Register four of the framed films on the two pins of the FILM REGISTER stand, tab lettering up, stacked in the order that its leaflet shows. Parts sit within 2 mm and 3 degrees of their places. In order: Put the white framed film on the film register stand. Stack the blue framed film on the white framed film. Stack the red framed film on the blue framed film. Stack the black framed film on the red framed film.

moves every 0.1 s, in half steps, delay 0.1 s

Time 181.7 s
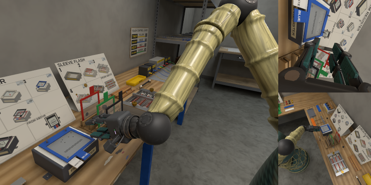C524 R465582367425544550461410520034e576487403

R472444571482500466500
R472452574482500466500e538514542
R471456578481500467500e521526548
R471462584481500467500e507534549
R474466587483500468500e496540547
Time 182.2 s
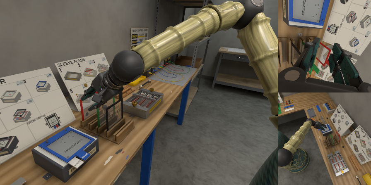C524 R457569387445573541436432534034e590488414

R474472587483498468500
R474476589481498467500
R476484594480498469500
R476490596480498469500
R479496599478498470500
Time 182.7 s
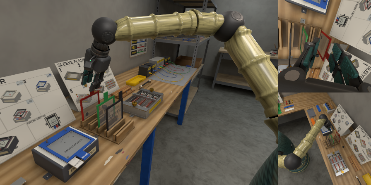C524 R450562412470592524418462543034e585501425

R479504599478498470500
R479516599480500471500
R480526592479500473500
R487532563483500480500
R492530536491500486500
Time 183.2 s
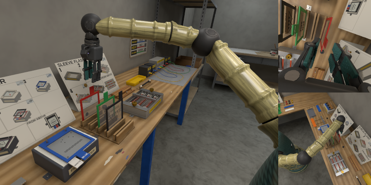C524 R444566438496600503412495547034e568517430

R498516511497500495500
hold
hold
hold
R500516500500500497500
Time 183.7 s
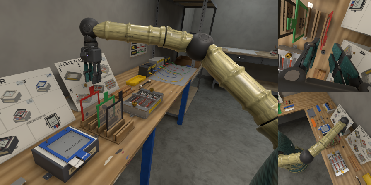C524 R444569441500600500412500547034e563522430

R501532501498500496500
R501542501498500496500
R503542500500500497488
R501536499
R500530500
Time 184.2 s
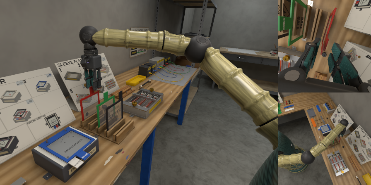C524 R444578441503600499412503547023e562525432

R500520500
R501508499
R500500497
hold
R500500500499500499478
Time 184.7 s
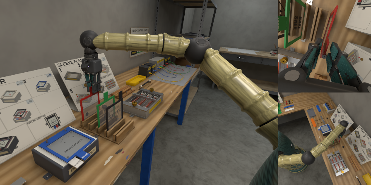C524 R444581441503600499412503547022e562527433

R500500500
hold
hold
hold
hold
R499478499501500501500
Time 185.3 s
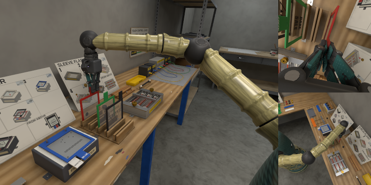C524 R444582441503600498412504546003e562527433

R497454495
R495420479502500504500
R492404461505500507500
R490414443508500509500
R487428427511500512500e512444465
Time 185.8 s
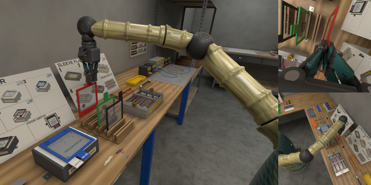C524 R443565435500600501411499546003e562521429

R486442413514500515500
R486454404515500519500
R487470400515500522500
R491482399517502523500
R493492397520502526500
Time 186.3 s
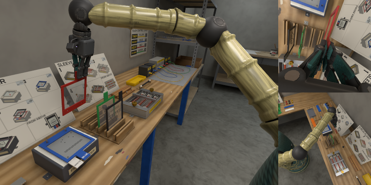C524 R439553411483597515414478545003e567507420

R496500400520502529500
R499512408520500529500
R504520420519500530500
R506528430520502531500
R509530439519502533500
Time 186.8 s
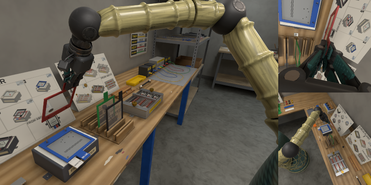C524 R439556386458584534425447539003e574493410

R512536447517500532500
R516540455517500532500
R519544463517500532500
R522546469517500532500
R525550474516500533500
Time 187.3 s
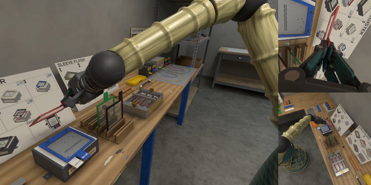C524 R443566373436560547446421528003e578482396

R529552480515498532500
R530554484515496532500
R533556487516496533500
R536558487516494533500
R539560486516494533500
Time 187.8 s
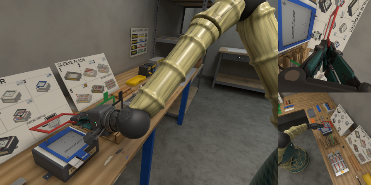C524 R452581368419531551473405514003e573482389

R542568489516494533500
R541570491516492530500
R529560494513494525500
R518546498509496516500
R507526501505500510500
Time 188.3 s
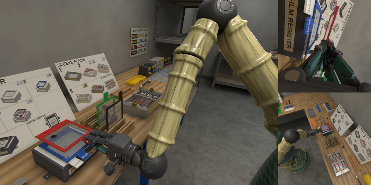C524 R462598366412502547498400501003e555493388

R501512501
hold
hold
hold
R500506500500498500500
R500510500
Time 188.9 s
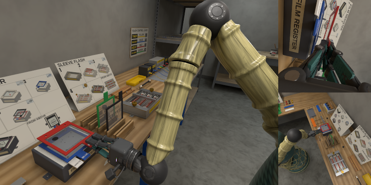C524 R462600366412499547501400500003e550497388

R500512503
R499510501
R500508500
R500508500
R500512500
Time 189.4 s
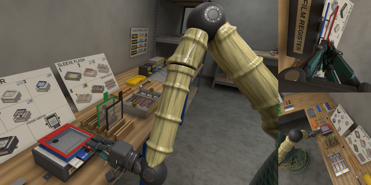C524 R462603366411499546501400500003e548499388

R500512500
hold
hold
R500500500
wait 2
R500504500
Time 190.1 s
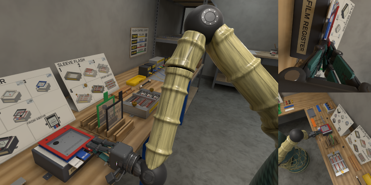C524 R462605366411499546501400500003e546501388

R500508500
R499510499
R500508497
R500504500
R500506500500500500516
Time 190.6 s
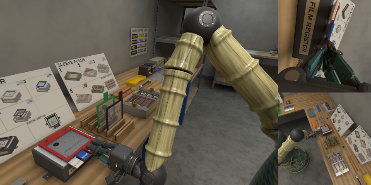C524 R462607366411499546501400499003e545502388

hold
hold
hold
hold
hold
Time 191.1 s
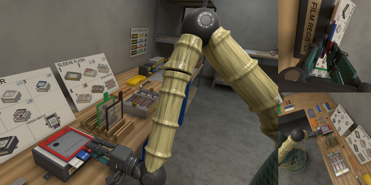C524 R462608366411499546501400499022e544503388

R519498490499500499512
R539494481500502497500
R555476474497510492500
R559458475492518485500
R542444492490522478500
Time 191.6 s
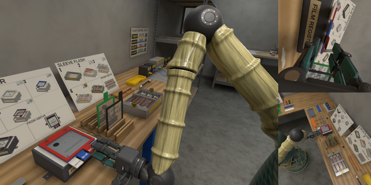C524 R469606363413502549498400501034e547500388

R519436512489522474500
R503434527487520470500
R496434534488518468500
R494436540487516467500
R491440543487512467500
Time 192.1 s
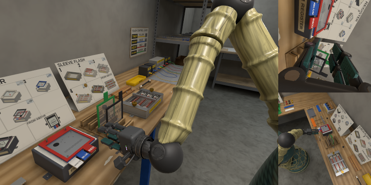C524 R475589366427528563474404513034e569486393

R492442549487508467500
R495444554485506465500
R496448555484506467500
R498452560484504467500
R500458564482500466500
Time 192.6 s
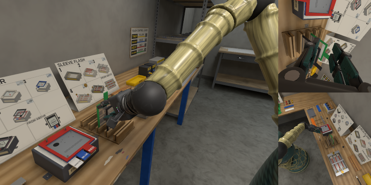C524 R473574380446556563447420528034e589481403

R501462565481498467500
R504468568480498469500
R507472568478498470500
R510480570477496472500
R510484573477494472500
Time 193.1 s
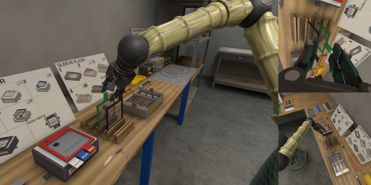C524 R474564398467580549426446539034e599487417

R513490573474494475500
R513494570473496476500
R515502570472496478500
R517510568469496478500
R517520566469498481500
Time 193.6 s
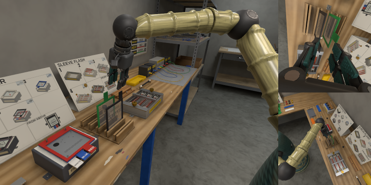C524 R477562417486596526414476545034e601499431

R516526560469498483500
R511528539475498489500
R504524520484500494500
R502514504493500496500
hold
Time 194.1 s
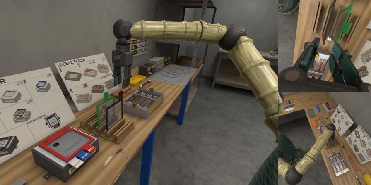C524 R481568431499600501411499547034e601512441

hold
hold
R500516497499500499500
R500532497498500496500
R500542500498500496500
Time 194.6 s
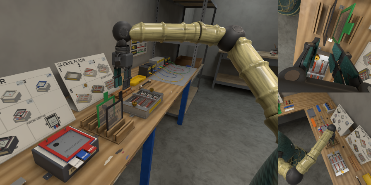C524 R481571430501600499411501546034e600513442

R501542499500500497488
R503538497
R501532499
R500520500
R500508500
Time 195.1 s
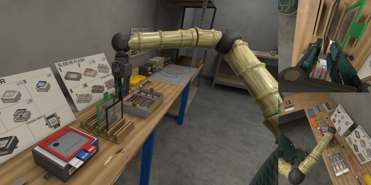C524 R481581430503600499411503546022e599516444

hold
R499498499500500500478
hold
R500500500
hold
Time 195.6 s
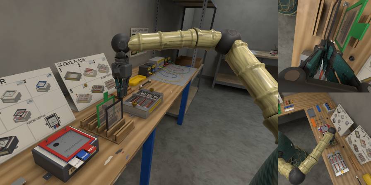C524 R481582430503600499411503546003e598516444

hold
hold
R499480499
R497456495
R493422481502500504500
R492410464505500507500
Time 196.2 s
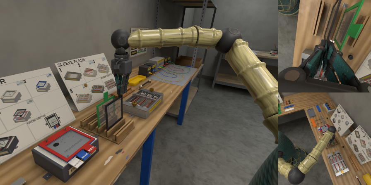C524 R481576429503600499411503546003e598515443

R488414444508500509500
R483424429509500511500
R479440415514500515500
R476454406515500519500
R473468404517502523500
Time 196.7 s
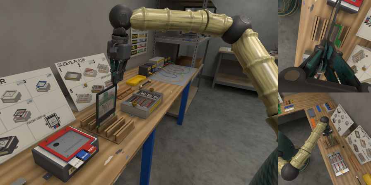C524 R477556411491599509412488546003e599503434

R470478404518502524500
R469492408521502527500
R467502414522500530500
R466512427520500531500
R467520441519502530500
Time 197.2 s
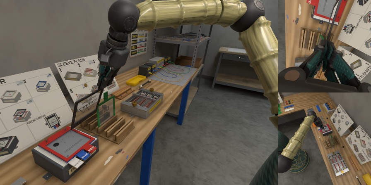C524 R468552387468590528419458542003e597490420

R467528452519502530500
R471532461520500531500
R474536472519500533500
R476540479518500534500
R478546486516500533500
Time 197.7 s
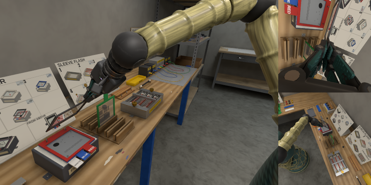C524 R460561376444571543437430533003e593482406

R483550493517500532500
R490552496517498532500
R496554499516496533500
R501556501515496535500
R507560501516496533500
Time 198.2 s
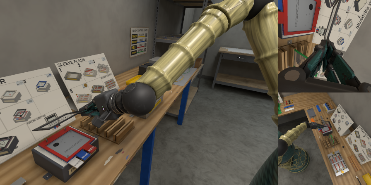C524 R457574374425543550461410520003e584481398

R516560500516494533500
R521564500516494533500
R528570498516492533500
R531572495517492532500
R525562496513494525500
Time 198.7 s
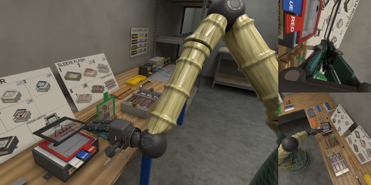C524 R463592373413511549490401505003e568491401

R517546499508496515500
R509528502505498507500
R501512501503500503500
R500502500
hold
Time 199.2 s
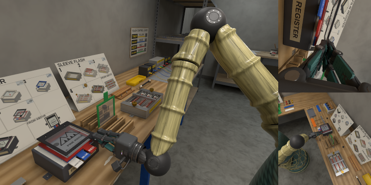C524 R466600373411499546500400499003e555501401

hold
hold
R500506500
R500510500
R499510501
R500508500
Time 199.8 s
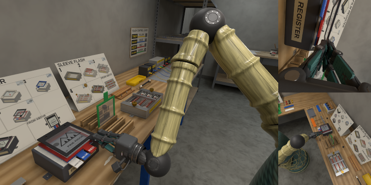C524 R466601373412500547500400499003e554502401

R500508500
R500510500
R500512500
R500512500
hold
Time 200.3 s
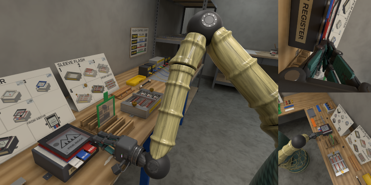C524 R466604373411499546500400499003e552504402

hold
hold
R499502499
R499506499
R499508499
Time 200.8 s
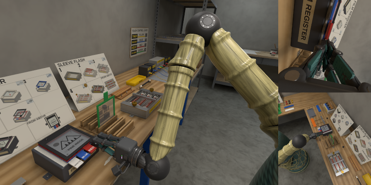C524 R466605373411499547500400499003e552504402

R500506500
R500506500
R500506500500500500516
hold
hold
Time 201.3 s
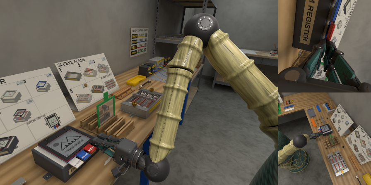C524 R466606373412499547501400499017e550506402

hold
hold
hold
R516498491500500500512
R536492481
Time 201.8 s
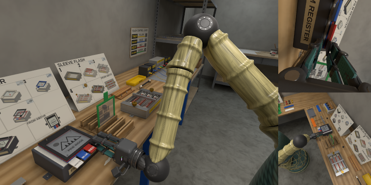C524 R466607373412499547501400499022e550506402

R548470473
R551446473
R538422478e563436489
R521410489500502500522e576432490
R507424495e568448496
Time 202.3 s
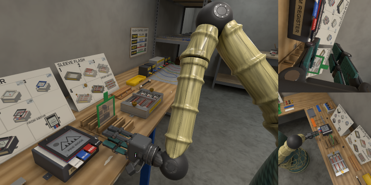C524 R477593367412499547501400499037e559497400

R501450499e547470499
R499476501e523486499
hold
hold
hold
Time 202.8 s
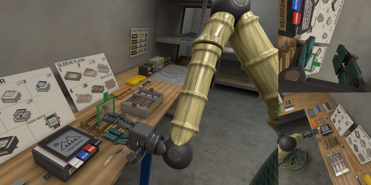C524 R478584367412499547501400499056e570489399

hold
hold
hold
hold
hold
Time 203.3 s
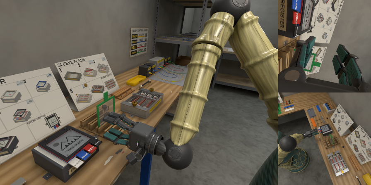C524 R478584367412499547501400499056e570489399

hold
hold
hold
hold
hold
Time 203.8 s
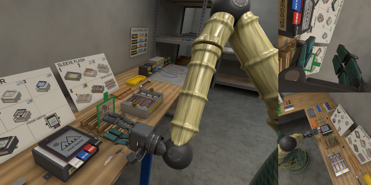C524 R478584367412499547501400499056e570489399

done
